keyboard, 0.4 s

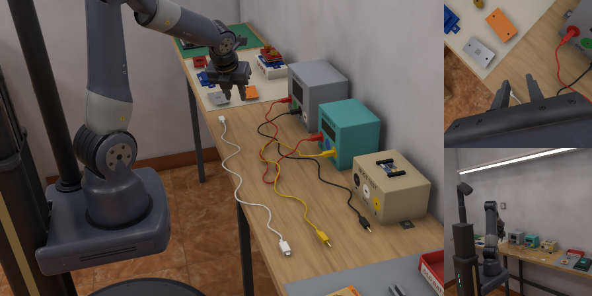R -10 595 1287, 14 90 41, 95 -1 -32, 34. Base. Camera 674, -4 51 86, 100 8 0

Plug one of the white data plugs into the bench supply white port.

> a38 f14 s4 q22
